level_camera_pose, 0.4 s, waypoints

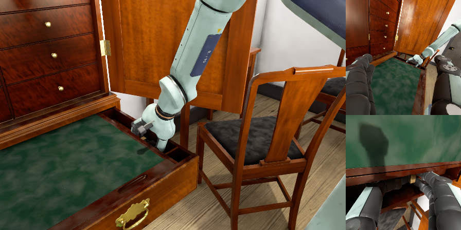R -81 545 764, -35 87 34, -62 -49 62, 11, tips 0 3 166, 15 36 182, -15 38 181. L -389 254 400, 40 7 92, 88 -30 -36, 152, tips 0 92 177, 15 -91 178, -15 -91 178. Camera 1305, 0 49 87, 100 -1 0
R480636441465587534438451562011t500500500i500500500m500500500 L403564350540507592588470464152t500500500i500500500m500500500

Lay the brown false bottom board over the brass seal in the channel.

R480636441466587534438451562025t500499501i500514501m500515501
